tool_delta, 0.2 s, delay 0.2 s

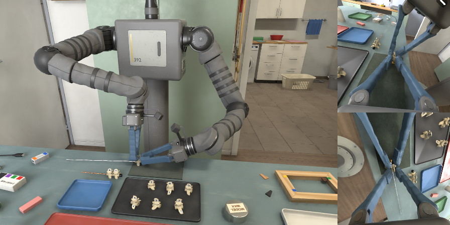R -129 463 685, -3 94 -34, -9 -35 -93, 9. L -91 467 679, -93 35 9, 9 0 100, 8. Camera 1291, 0 38 92, 100 0 0

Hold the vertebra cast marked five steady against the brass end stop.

R500500500500500500499 L500500500500500500504
